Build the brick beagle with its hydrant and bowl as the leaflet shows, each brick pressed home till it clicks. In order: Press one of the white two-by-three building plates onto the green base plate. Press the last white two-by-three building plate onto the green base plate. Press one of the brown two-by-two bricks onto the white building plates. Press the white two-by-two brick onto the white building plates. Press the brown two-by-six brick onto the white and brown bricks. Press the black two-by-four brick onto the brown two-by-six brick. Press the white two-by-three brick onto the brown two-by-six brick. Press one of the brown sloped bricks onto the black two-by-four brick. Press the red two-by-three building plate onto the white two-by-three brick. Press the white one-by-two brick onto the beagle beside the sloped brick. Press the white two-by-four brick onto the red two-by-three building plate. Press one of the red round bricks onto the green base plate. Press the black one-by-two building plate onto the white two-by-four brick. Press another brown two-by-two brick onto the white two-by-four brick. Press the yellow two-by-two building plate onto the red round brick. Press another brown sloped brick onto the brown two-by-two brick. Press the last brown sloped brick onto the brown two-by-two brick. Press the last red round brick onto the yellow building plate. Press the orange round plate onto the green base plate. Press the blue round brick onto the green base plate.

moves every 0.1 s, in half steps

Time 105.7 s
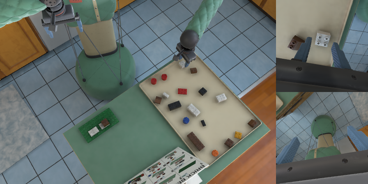C566 R422724414500600500402500478110e302702395 L555825435500600500449500586047e613752545

hold
L496500500
hold
hold
L498516504
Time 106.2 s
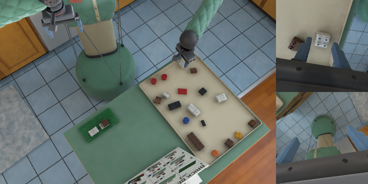C566 R422724414500600500402500478110e302702395 L555825434500600500449500586047e614752545

L498532504
L499530502
L497520501
L497510501
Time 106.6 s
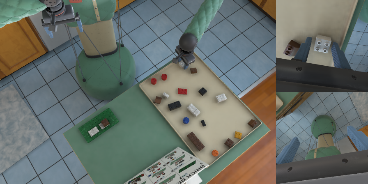C566 R422724414500600500402500478110e302702395 L555830435500600500449500586047e614753544

hold
hold
L498500504500500500460
L498500504500500500460
L497500501500500500460
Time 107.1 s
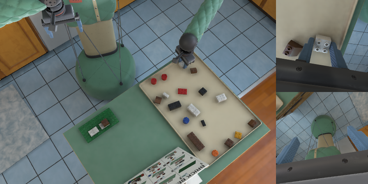C566 R422724414500600500402500478110e302702395 L555831435500600500449500586031e614753544

L497500501500500500463
hold
hold
L497496501
L497478501
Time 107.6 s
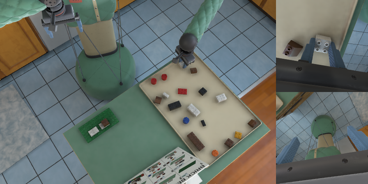C566 R422724414500600500402500478110e302702395 L555830435500600500449500586031e614753544

L493458497
L473448481
L450450464500498500500
Re503504497 L429464448e500480397
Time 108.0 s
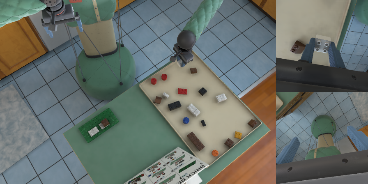C566 R422724414500600499402500478110e302702396 L549820430500600500448500586031e614752538

L419482441e493478379
L415490435500498500500e491482375
L414496437e482486374
L410496437
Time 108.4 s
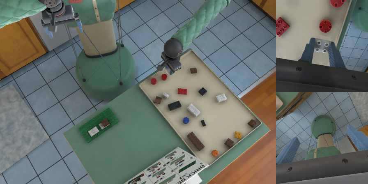C566 R422724414500600500402500478110e302702395 L532818417500600501447499585031e612747513

L411496436
L412498436498498499500
L412500436e457490377
L411498436499498502500e450490378
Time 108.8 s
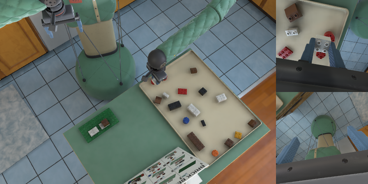C566 R422724414500600500402500478110e302702396 L513817402500600500447500584031e605746486

L412498436499498502500e446494386
L412498436e444494391
L412498436498498499500
L412496436
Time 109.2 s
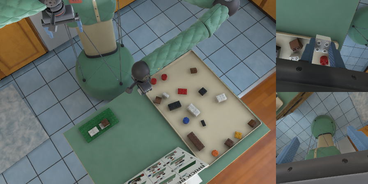C566 R422724414500600500402500478110e302702396 L495817388500600500445500584031e594744463

L412498436500498500500
L414500437e429498409
L412498436497498501500e422498410
L414496437497498501500e421504416
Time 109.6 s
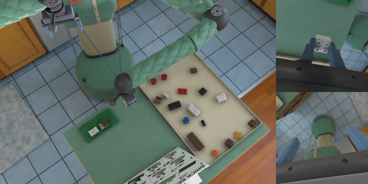C566 R422724414500600500402500478110e302702396 L476816373500600501444500583031e579743444

L414498437e421504423
L415500435500498500500e417502425
L415498435
L414496437497498501500
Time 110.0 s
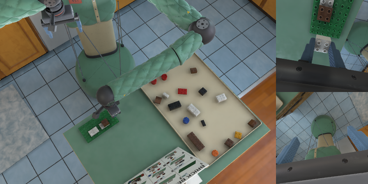C566 R422724414500600500402500478110e302702396 L458815358500600501443499582031e562743427

L415506440497498501500
L422510440e410514442
Re503508493 L428516446e415512451
L446528460497498501500
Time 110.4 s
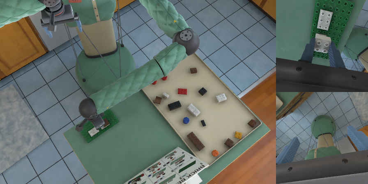C566 R422724414500600499402500478110e302701395 L441817345500600501442499582031e544745416

L467540476
L487534490
L498530499
L501520503
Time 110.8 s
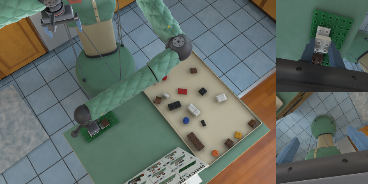C566 R422724414500600500402500478110e303702395 L436825341500600500442500581031e539750413

L501512503
hold
hold
hold
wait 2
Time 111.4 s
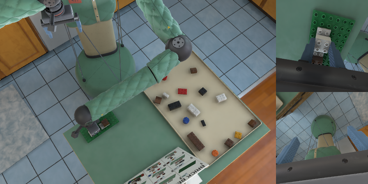C566 R422724414500600500402500478110e303702395 L436826341500600500442500581031e539751413

L505500504
L506502505
hold
hold
hold
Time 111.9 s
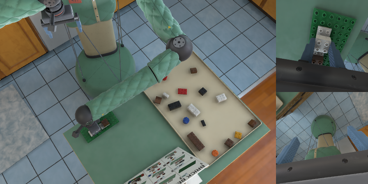C566 R422724414500600500402500478110e303702395 L436826342500600500442500581031e539751413

L501504503
L501506503
L502506501
L502506501
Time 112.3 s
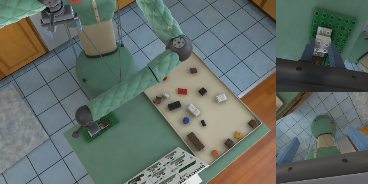C566 R422724414500600500402500478110e303702395 L437827342500600500442500581031e539751413

L501506503
hold
L501502503
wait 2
L501508503
L501512503
L501516503
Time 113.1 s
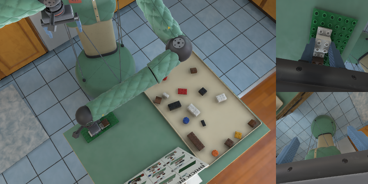C566 R422724414500600500402500478110e303702395 L436828342500600500442500581031e539752413

L501518503e495506498
hold
hold
L501506503
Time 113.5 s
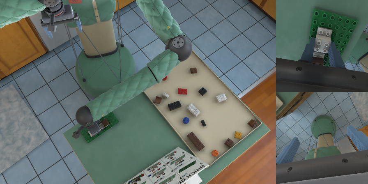C566 R422724414500600500402500478110e303703395 L436829342500600500442500581031e539751413

L501502503
L501500503
hold
hold
hold
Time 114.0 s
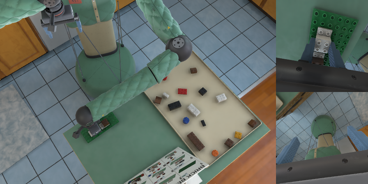C566 R422724414500600500402500478110e303703395 L436829342500600500442500581031e539751413

L501498503500500500510
hold
hold
hold
L503496503
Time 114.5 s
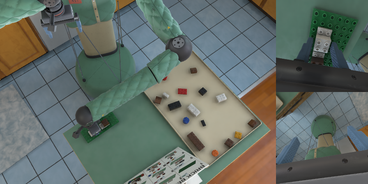C566 R422724414500600500402500478110e303703395 L436828342500600500442500581041e539751413

L505480502
L513462501500502500500
L538458498500508500500
L567466493500514500500
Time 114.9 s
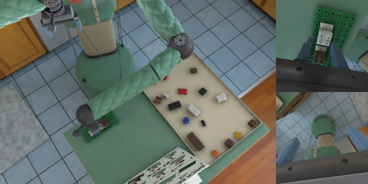C566 R421724414500600500402500478110e303703395 L440822341500600500444500583041e542748414

L590478490500524500500e549492527
L599488490500532500506e552496530
L604496488500536500500e551500532
L606502489500538500500e552510535
